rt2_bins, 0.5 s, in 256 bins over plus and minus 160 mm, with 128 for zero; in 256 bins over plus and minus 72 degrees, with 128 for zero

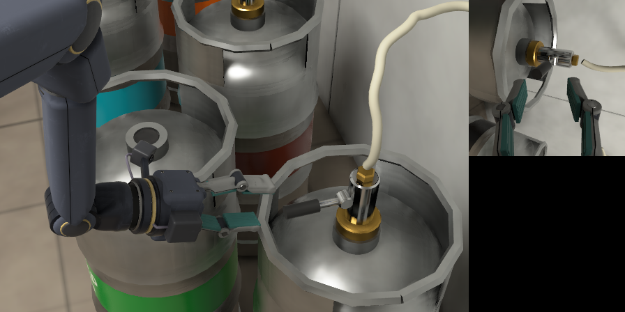R 485 319 657, 93 7 -36, 35 10 93, 48. Camera 310 -250 1357, 18 67 -72, 96 -27 -2

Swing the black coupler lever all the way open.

0 165 128 111 134 123 120 127
